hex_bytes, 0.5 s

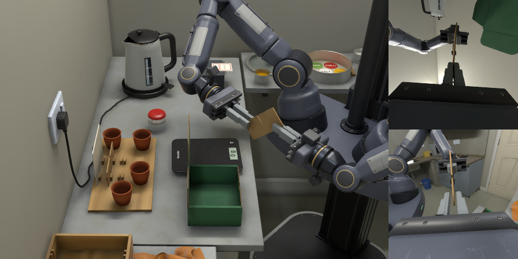R 152 812 1170, 70 18 -69, -70 0 -71, 14. L 222 783 1100, -70 -16 69, -70 0 -71, 2. Base. Camera 1046, 0 58 81, 100 -1 0

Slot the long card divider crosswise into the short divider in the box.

7108373D1724705862E018067F87FA84882883FFFF800800800
